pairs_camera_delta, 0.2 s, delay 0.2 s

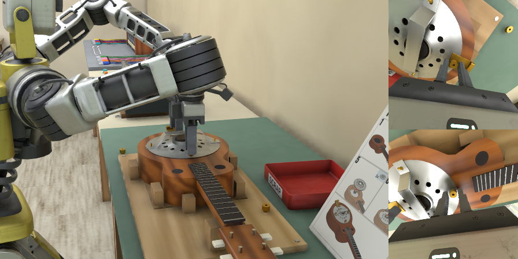R -9 43 1119, 0 95 31, 16 31 -94, 23. L -49 -12 1272, 0 95 31, -46 -28 84, 23. Base. Camera 485, 0 -95 -31

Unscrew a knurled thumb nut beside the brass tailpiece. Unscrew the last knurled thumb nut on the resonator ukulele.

R: position x=+0 y=+0 z=+0 rotation rx=+0.0 ry=+45.4 rz=+14.9 | L: position x=+0 y=+1 z=+1 rotation rx=+0.0 ry=+45.2 rz=+14.8 | base forward=+0 left=+0 turn_left=+0.0
